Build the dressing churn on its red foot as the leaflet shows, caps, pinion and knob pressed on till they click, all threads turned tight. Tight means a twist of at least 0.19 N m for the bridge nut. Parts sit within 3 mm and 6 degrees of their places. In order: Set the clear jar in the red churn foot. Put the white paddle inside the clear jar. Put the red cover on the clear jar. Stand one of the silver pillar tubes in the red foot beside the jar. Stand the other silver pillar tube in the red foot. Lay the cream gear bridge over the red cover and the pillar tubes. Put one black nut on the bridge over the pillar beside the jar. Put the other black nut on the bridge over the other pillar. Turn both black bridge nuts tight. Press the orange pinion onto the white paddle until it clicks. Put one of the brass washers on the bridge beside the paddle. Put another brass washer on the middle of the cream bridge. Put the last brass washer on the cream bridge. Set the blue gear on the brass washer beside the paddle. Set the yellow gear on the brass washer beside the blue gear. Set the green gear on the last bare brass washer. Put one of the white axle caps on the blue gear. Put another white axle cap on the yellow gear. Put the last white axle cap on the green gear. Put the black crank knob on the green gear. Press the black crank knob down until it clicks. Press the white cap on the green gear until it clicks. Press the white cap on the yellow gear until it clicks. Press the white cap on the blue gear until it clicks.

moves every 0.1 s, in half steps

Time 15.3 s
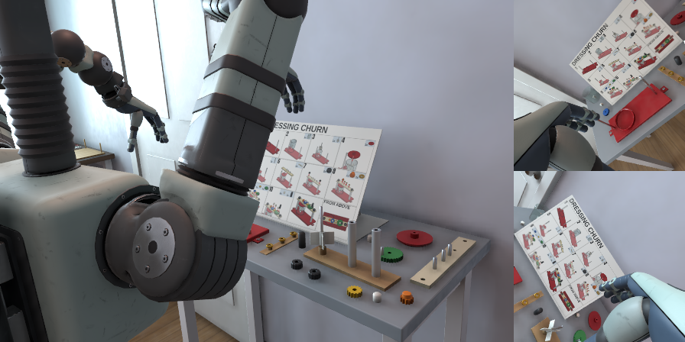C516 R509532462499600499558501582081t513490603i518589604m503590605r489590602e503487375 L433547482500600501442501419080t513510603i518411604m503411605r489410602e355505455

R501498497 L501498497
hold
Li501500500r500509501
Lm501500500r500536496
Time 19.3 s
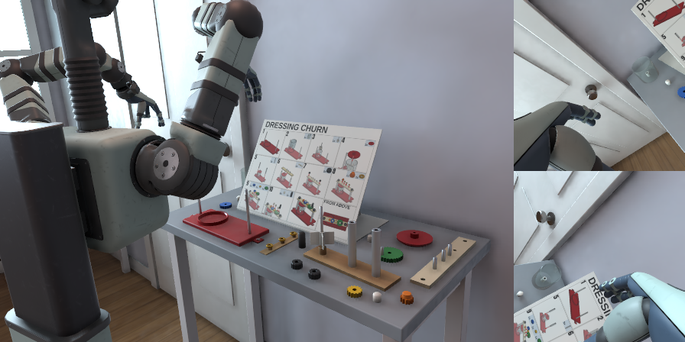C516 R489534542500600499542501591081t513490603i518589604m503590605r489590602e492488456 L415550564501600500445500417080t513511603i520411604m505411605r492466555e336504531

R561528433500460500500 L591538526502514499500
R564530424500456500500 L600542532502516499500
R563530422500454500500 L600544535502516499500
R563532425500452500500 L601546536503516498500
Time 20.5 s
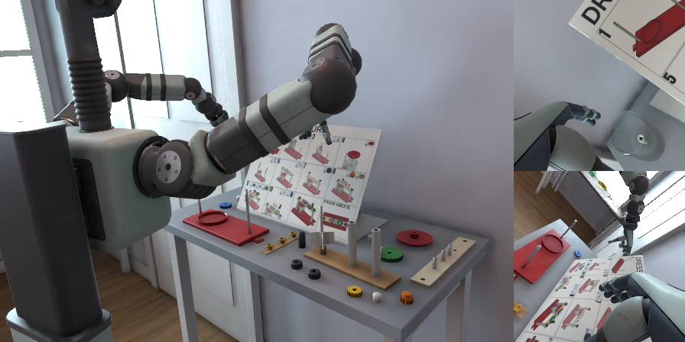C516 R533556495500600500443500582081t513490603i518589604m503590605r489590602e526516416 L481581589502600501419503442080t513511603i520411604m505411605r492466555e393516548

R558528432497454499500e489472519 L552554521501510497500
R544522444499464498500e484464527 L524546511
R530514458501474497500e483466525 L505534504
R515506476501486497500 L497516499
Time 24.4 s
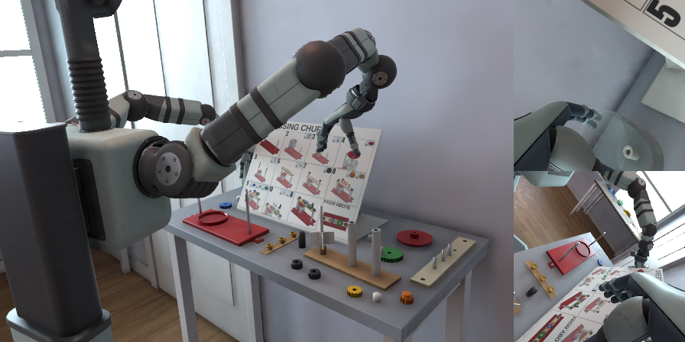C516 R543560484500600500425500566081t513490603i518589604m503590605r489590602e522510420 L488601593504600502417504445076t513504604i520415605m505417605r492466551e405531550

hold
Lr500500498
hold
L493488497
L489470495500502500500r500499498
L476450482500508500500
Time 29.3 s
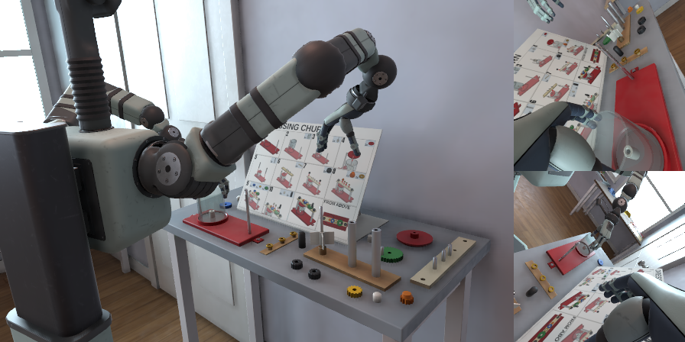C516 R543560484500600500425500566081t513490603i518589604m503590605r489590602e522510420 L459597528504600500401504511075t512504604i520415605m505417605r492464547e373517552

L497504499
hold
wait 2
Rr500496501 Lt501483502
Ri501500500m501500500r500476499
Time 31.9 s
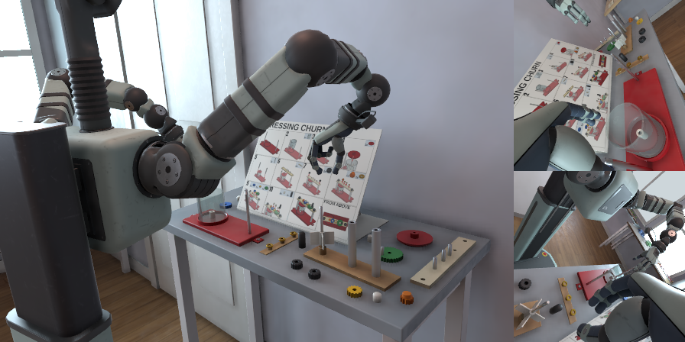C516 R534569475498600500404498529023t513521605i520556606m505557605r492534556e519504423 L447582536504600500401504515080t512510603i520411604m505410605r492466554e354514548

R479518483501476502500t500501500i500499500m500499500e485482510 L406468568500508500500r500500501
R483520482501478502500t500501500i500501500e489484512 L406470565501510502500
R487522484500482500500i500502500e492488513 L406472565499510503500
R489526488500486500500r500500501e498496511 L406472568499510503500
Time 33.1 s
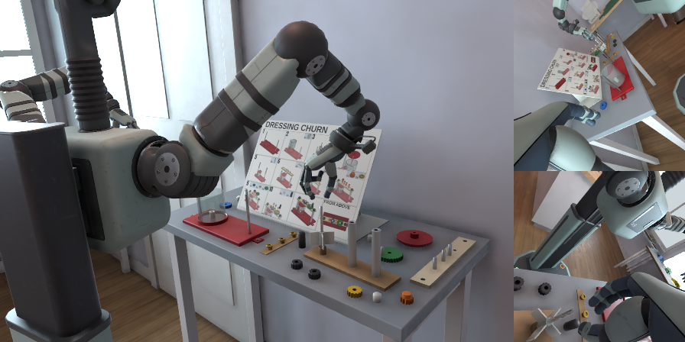C516 R529582471497600500400497506020t513523604i520555605m505556605r492534556e517501425 L386564579502600499406502535080t512511603i520410604m505411605r492466555e329517537

L456484532
L480492513
L494496502
hold
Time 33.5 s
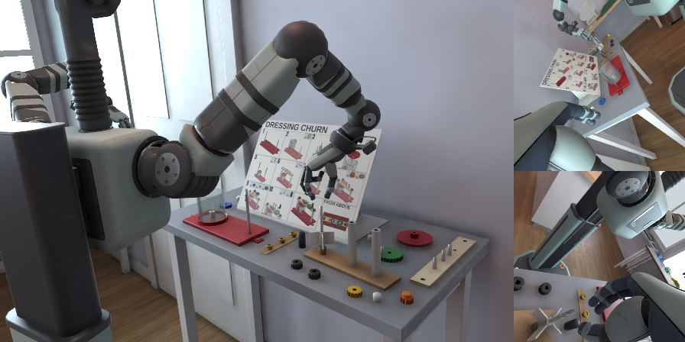C516 R529582471496600500400497506020t513523604i520555605m505556605r492534556e517501425 L380562583501600500407501536080t512511603i520410604m505411605r492466555e333512537

hold
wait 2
R502500499 L501500497
L502500496
R501500497
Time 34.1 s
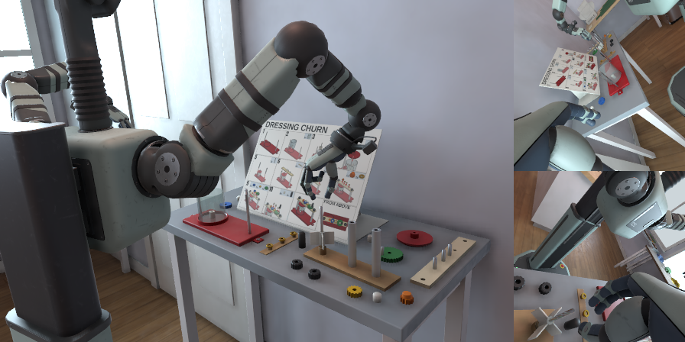C516 R530582471496600500400497506020t513523604i520555605m505556605r492534556e517502425 L381562583500600500407500536080t512511603i520410604m505411605r492466555e333512537

L499500498
hold
hold
R499508498
R499520498
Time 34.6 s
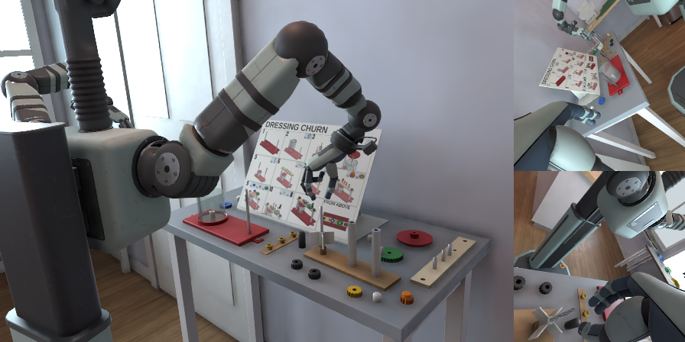C516 R530583471497600500400497506020t513523604i520555605m505556605r492534556e517502425 L381562583500600500407500536080t512511603i520410604m505411605r492466555e333512537

R499532498501502502500e511512502
R502540499e512514504
R501546497e514514510
R499550498502500499500e514516514
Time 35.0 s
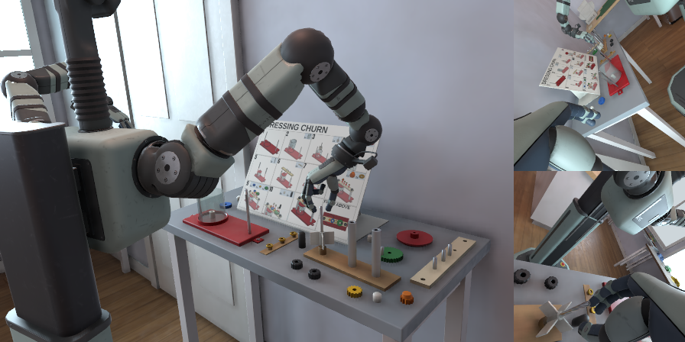C516 R530591471496600500400496507020t513523604i520555605m505556605r492534556e520505427 L381562583500600500407500536080t512511603i520410604m505411605r492466555e333512537

R499548498e513514516
R499546498t500501500m500499500e514518514
R499538498e513518513
R499528498t500505499i500498500m500497499r500500499
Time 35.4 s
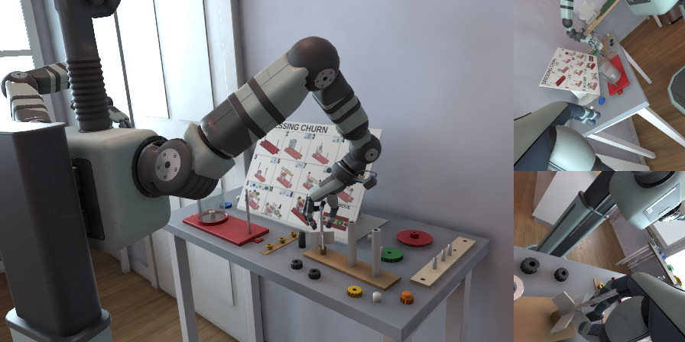C516 R530601471496600500400496507019t513524604i520555605m505555605r492534556e522508429 L381562583500600500407500536080t512511603i520410604m505411605r492466555e333512537

R499516498t500502500m500498500
R499508498t500502500i500499500m500499500
Rt500505499i500498499m500497499r500500499
R499500498t500500501i500499500m500499500r500500501
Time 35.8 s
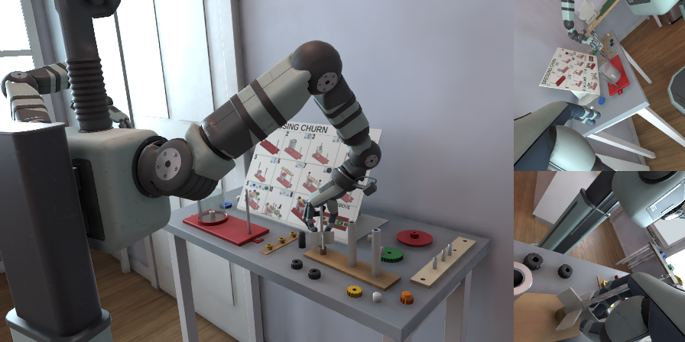C516 R530604471496600501400496507012t513528604i520553605m505552605r492534555e523509430 L381562583500600500407500536080t512511603i520410604m505411605r492466555e333512537

Rt500502500i500499500m500498500r500499500
Rt500498501i500502501m500501501r500500501
Rt500503500i500498500m500497500
Rt500505500i500496500m500495500
Ri500495500
Rt500505500i500495500m500495500
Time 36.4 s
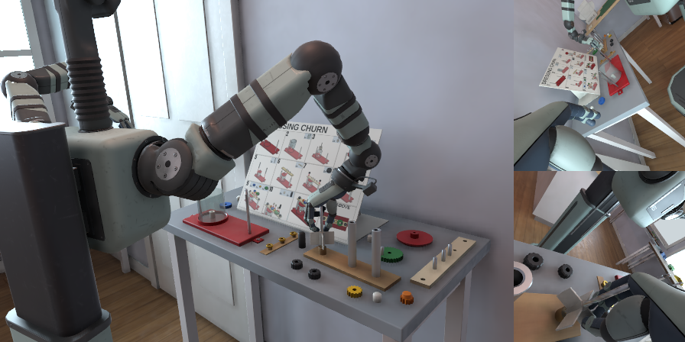C516 R530604471496600501400496507005t513531605i520550605m505548605r492534556e523509430 L381562583500600500407500536080t512511603i520410604m505411605r492466555e333512537

Rt500505500i500495500m500495500
Rt500505500i500495500m500495500
Rt500500499i500495500m500500499
Rt500505498i500499499m500498499
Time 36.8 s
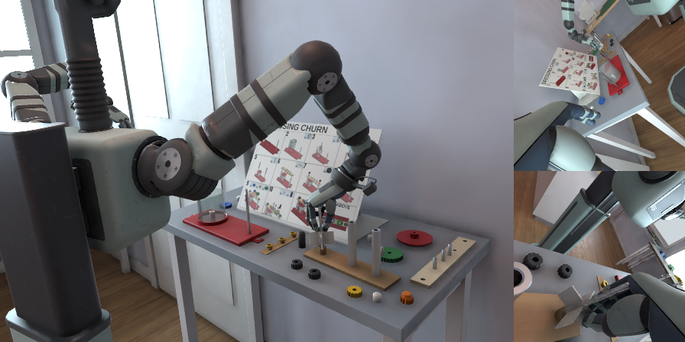C516 R530604471496600501400496507000t513533605i520546606m506545606r492534556e523509430 L381562583500600500407500536080t512511603i520410604m505411605r492466555e333512537

Rt501510496i499498498m499496497r500500498
Rt501513496i499497498m499494498
Rr500500497
Rt501510496
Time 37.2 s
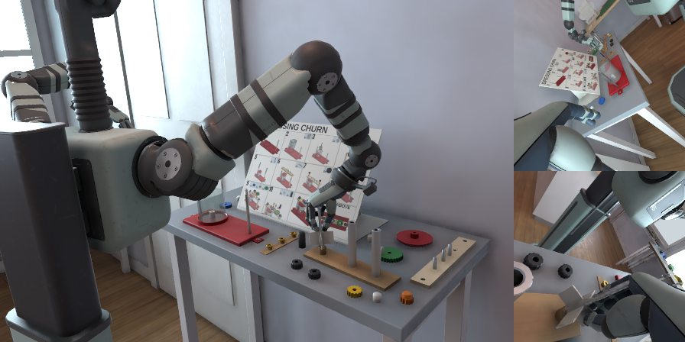C516 R530604471496600501400496507000t513535604i520546605m505545605r492534554e523509430 L381562583500600500407500536080t512511603i520410604m505411605r492466555e333512537

Ri499495498m500494497r500500498
Rr500500498
hold
Rr500500498
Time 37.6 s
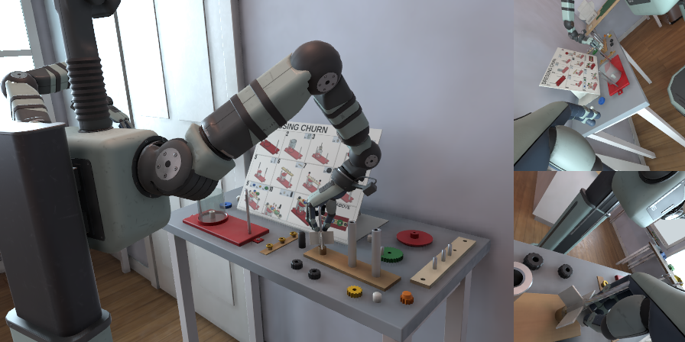C516 R530604471496600501400496507000t513534604i520546605m505544605r492534551e523509430 L381562583500600500407500536080t512511603i520410604m505411605r492466555e333512537

R499486498
R499468498r500500498
R492448503500502500500
R483436511500506500500r500501498
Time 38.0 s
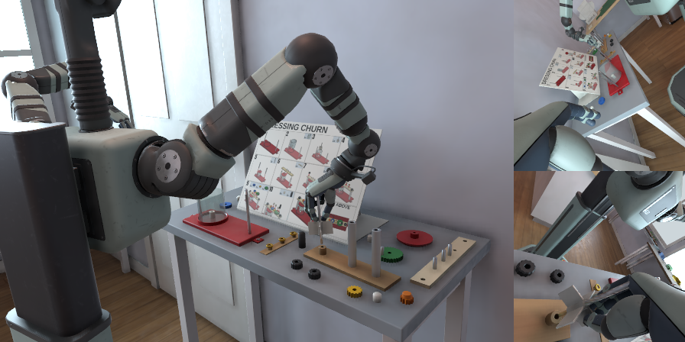C516 R529596472496600501400496508000t513534604i520546605m505544605r492534549e521506428 L381562583500600500407500536080t512511603i520410604m505411605r492466555e333512537

R462434533500512500500
R439438553499518503500
R427442563499522503500
R424446567501524502500r500501499e510518472
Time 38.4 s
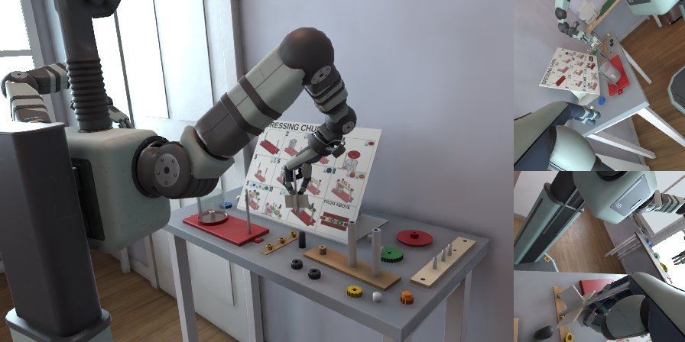C516 R516583483496600501403496522000t513534604i520546605m505544605r492535548e519504421 L381562583500600500407500536080t512511603i520410604m505411605r492466555e333512537

R424448567501524502500e514520481
R424448567501526502500
R422448566502526503500
R422450566502524503500
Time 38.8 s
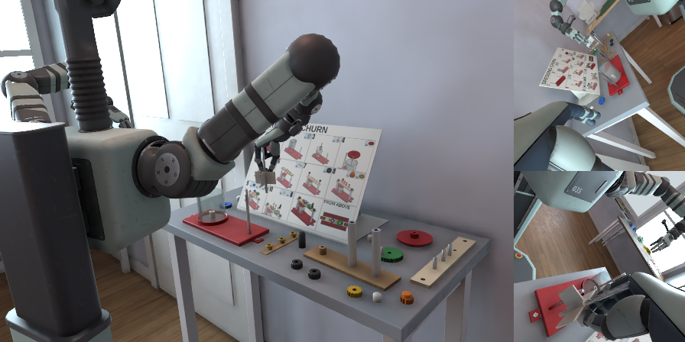C516 R499572498495600502408495539000t513534604i520546605m505544605r492536547e520507420 L381562583500600500407500536080t512511603i520410604m505411605r492466555e333512537

R421466569501526502500
R418488571501526502500
R416508573502526503500
R417522574502526503500
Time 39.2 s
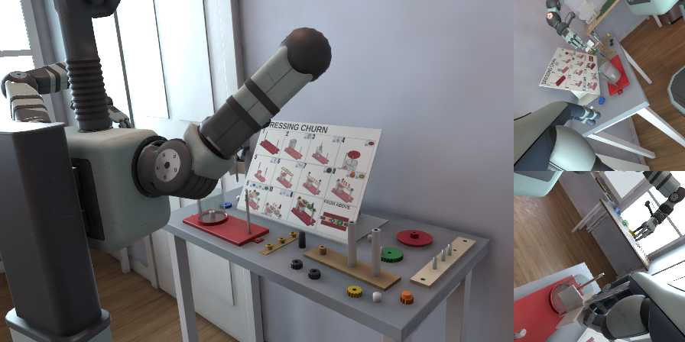C516 R481570514495600504418494556000t513534604i520546605m505544605r492536547e519504431 L381562583500600500407500536080t512511603i520410604m505411605r492466555e333512537

R419530573504526502500
R419532570503526501500
R432542560501524502500
R449556543501518502500
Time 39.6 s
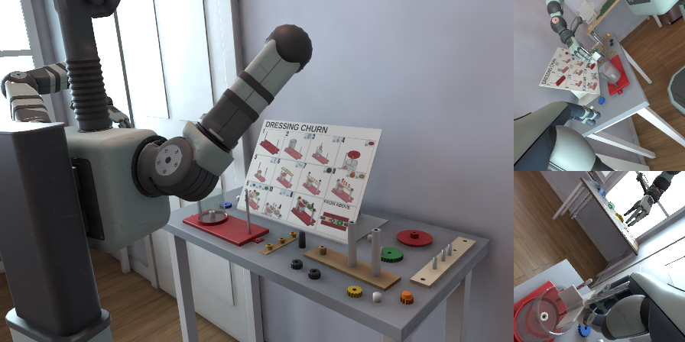C516 R464578528495600505429493570000t513534604i520546605m505544605r492536547e514501449 L380563584500600500407500536080t512511603i520410604m505411605r492466555e333512537

R473570525503510501500e500528565
R491578508
R501566497
R502546496
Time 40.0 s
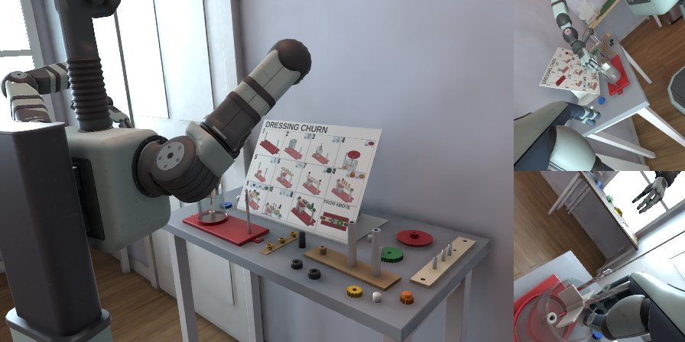C516 R462592531495600506431492572000t513534604i520546605m505544605r492536547e514507460 L381563584500600500407500536080t512511603i520410604m505411605r492466555e333512537

R501522497
R501506497
hold
hold
hold
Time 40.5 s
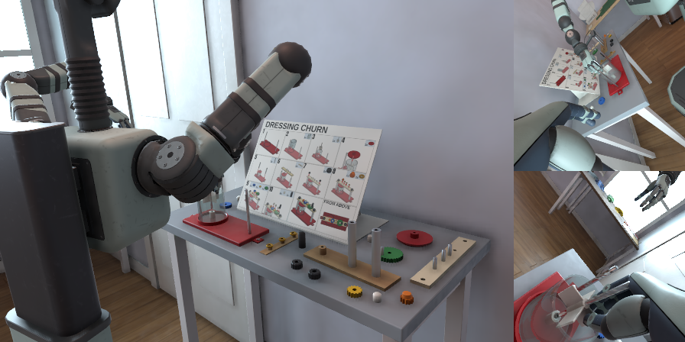C516 R462595531495600506431492572000t513534604i520546605m505544605r492536547e515508462 L380562583500600500407500536080t512511603i520410604m505411605r492466555e333512537

hold
hold
R502498496
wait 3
R499500498
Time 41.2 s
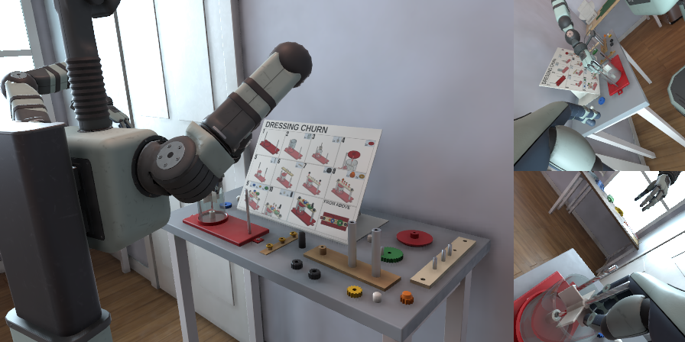C516 R462595531495600506431492572000t513534604i520546605m505544605r492536547e515508461 L380562583500600500407500536080t512511603i520410604m505411605r492466555e333512537

R498502497501500497500
R497504495
R498506497502500499500t500510497
R501508497
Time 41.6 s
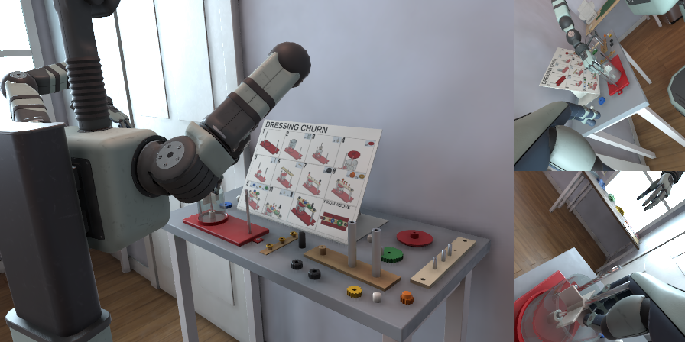C516 R462596531496600507431492572000t513534604i520546605m505544605r492536547e514508462 L380563584500600500407500536080t512511603i520410604m505411605r492466555e333512537

R501508497
R501506497
R501506497
R501506497
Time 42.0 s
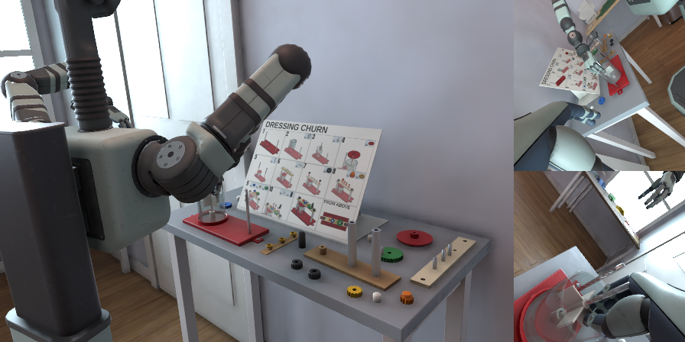C516 R462598530496600507431492572000t513534605i520546605m505544605r492536547e515509463 L380563584500600500407500536080t512511603i520410604m505411605r492466555e333512537

R501506497
R501506497
R501506497
R501504497
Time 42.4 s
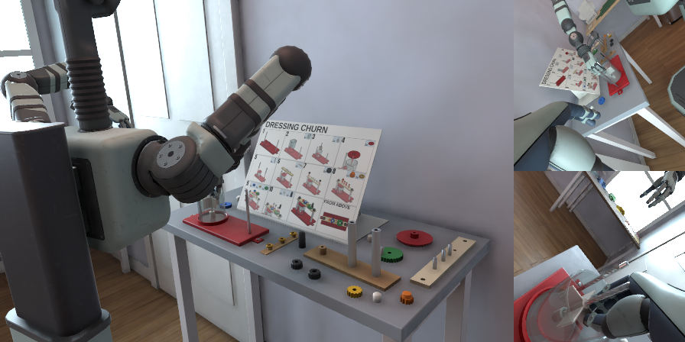C516 R462599530496600507431492572000t513534605i520546605m505544605r492536547e515510464 L380562583500600500407500536080t512511603i520410604m505411605r492466555e333512537

R501502497
R501502497
hold
hold
Rt500508497i499497499
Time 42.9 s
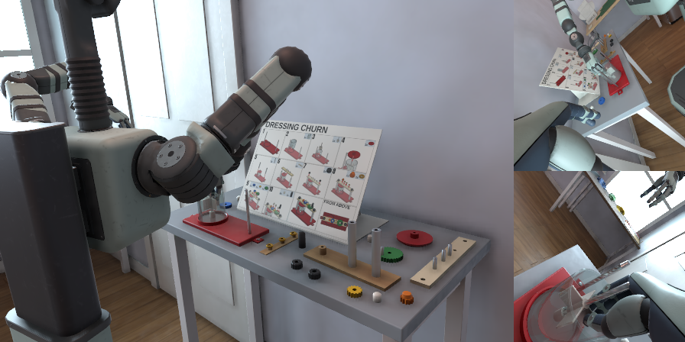C516 R462600530496600507431492572000t513534605i520546605m505544605r492536547e515511464 L380562583500600500407500536080t512511603i520410604m505411605r492466555e333512537

R501496497t500504499i500499500m500498499
Rt500499500i500501500m500501500
hold
Rt500499500m500501500
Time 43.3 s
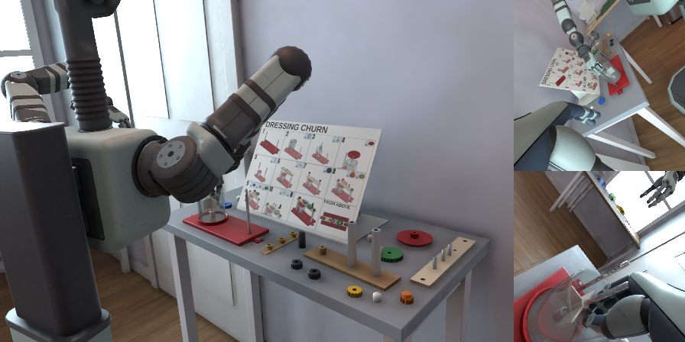C516 R462599530496600507431492572001t513533605i520547605m505546606r492536547e515510464 L380562583500600500407500536080t512511603i520410604m505411605r492466555e333512537

R501492497i500501500m500501500
R501478497t500498500i500503500m500503500
R499460498t500493500i500506500m500507500r500499502
R499436498i500506500r500499504
